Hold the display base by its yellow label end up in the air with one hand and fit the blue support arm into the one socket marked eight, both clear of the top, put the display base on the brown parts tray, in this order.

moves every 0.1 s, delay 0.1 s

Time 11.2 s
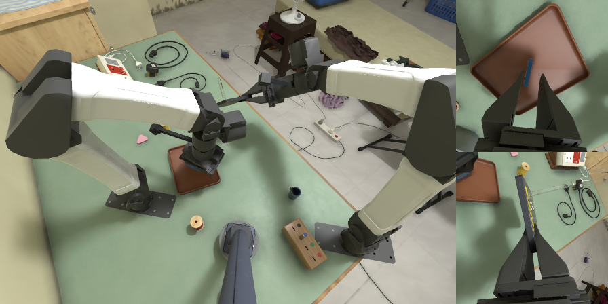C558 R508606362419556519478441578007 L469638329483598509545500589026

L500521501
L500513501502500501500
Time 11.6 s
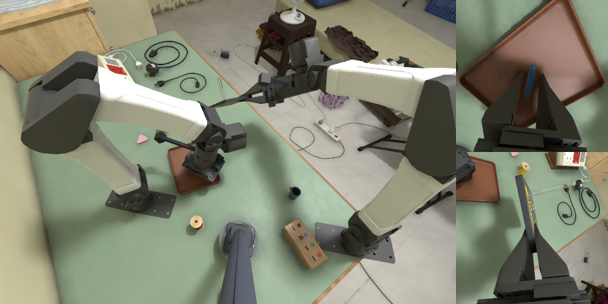C558 R508606362419556519478441578007 L469645328482598510546500589026

hold
hold
L498506500501499501474
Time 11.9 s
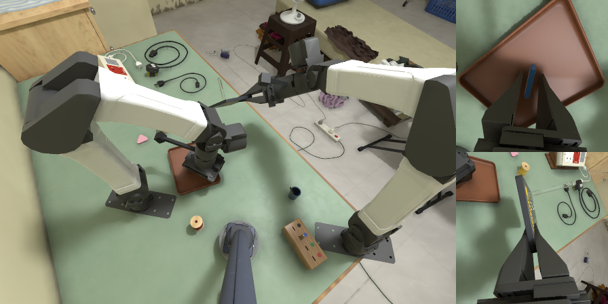C558 R508606362419556519478441578007 L469645328482598510546500589026

hold
L498506500
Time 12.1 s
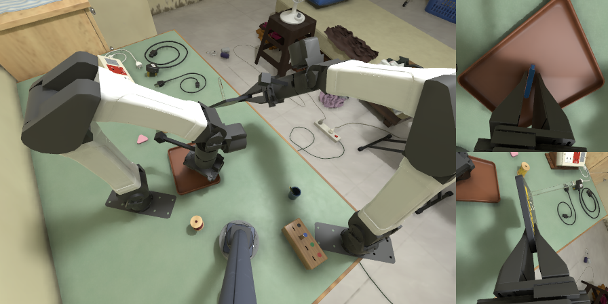C558 R508606362419556519478441578007 L469645328482598510546499589007

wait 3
R496493500 L496490494497491498500
L494475489493481493500
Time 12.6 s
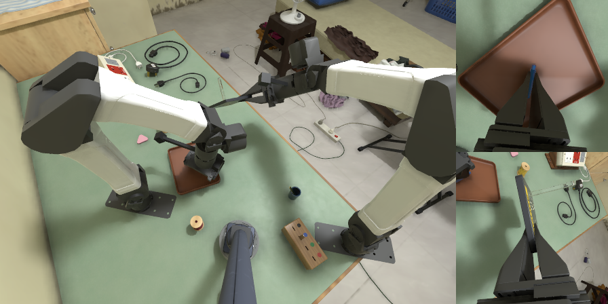C558 R508606362419556519478441578007 L468645328482598510545499589007

R497493498499498503500 L494463487489466486500
R497492495497497503500 L498454489487453478500
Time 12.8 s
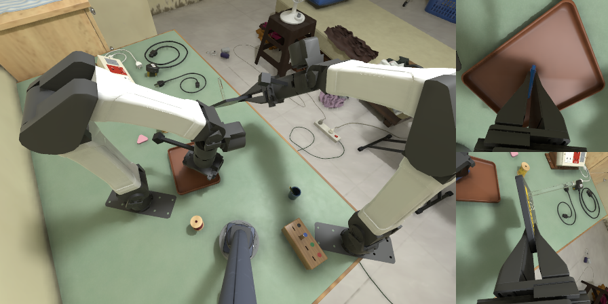C558 R508606362419556519478441578007 L467643327483598506539501592007

R497487486495495504500 L501455492486445474500
R497481477493493504500 L502461493484443473500
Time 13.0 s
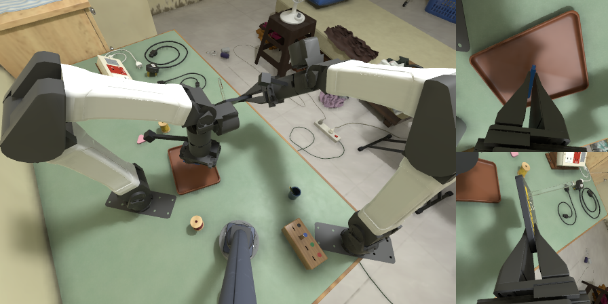C558 R508606362419556518478442578007 L467636328495600501518500598007

R498477469490492504500 L505466495481444473500
R499474463487491505500 L510467500481445472500
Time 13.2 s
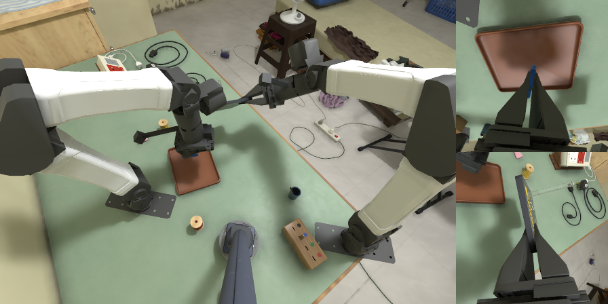C558 R508607360419557515477446581007 L466631329508600496491505599007

R499470460486491505500 L517466507481447470500
R498468459485491506500 L523464514483449468500
